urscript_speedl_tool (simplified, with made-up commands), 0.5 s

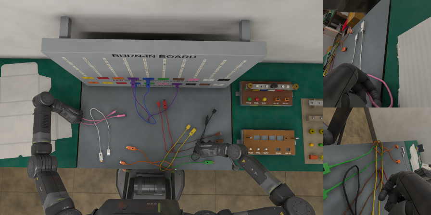R 210 1219 -34, -20 89 42, -91 0 -42, 16, tips 18 25 106, 17 69 107, 6 43 74, -10 40 66, -21 39 59. L -430 1271 124, 27 94 21, -63 0 78, 0, tips 16 -42 107, 19 -51 108, 7 -45 63, -10 -43 56, -22 -42 51. Base. Camera 1275, 1 99 13, 100 -1 0

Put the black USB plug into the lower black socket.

right: speedl(in_tool([-0.064, -0.073, 0.038, 0.35, -0.27, 0.54]), a=5)
right: rq_move(212)
right: set_thumb([0.000, 0.000, 0.000])
right: set_index([0.000, 0.000, 0.000])
right: set_middle([0.000, 0.000, 0.000])
right: set_ring([0.000, 0.000, 0.000])
right: set_little([0.000, 0.000, 0.000])
left: speedl(in_tool([0.000, 0.000, 0.000, 0.00, 0.00, 0.00]), a=5)
left: rq_move(255)
left: set_thumb([0.000, 0.000, 0.000])
left: set_index([0.000, 0.000, 0.000])
left: set_middle([0.000, 0.000, 0.000])
left: set_ring([0.000, 0.000, 0.000])
left: set_little([0.000, 0.000, 0.000])
set_base([0.000, 0.000, 0.000])
